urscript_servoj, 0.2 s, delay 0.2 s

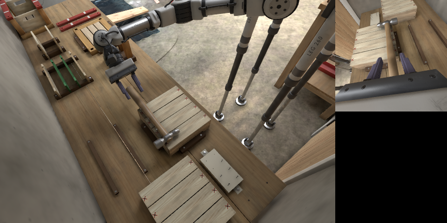R joints 61 75 -79 64 -56 91 -87, 800 -140 122, 0 79 -61, 100 0 0, 48. Torso joints 652. Base. Camera 932 329 686, -27 -47 -84, -81 59 -7
servoj([1.0669, 1.3160, -1.3744, 1.1207, -0.9742, 1.5932, -1.5171])
rq_move(144)
set_torso([0.652])
set_base([0.000, 0.000, 0.0000])

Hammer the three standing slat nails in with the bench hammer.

servoj([1.0720, 1.2495, -1.4100, 1.1562, -1.0182, 1.5258, -1.5282])
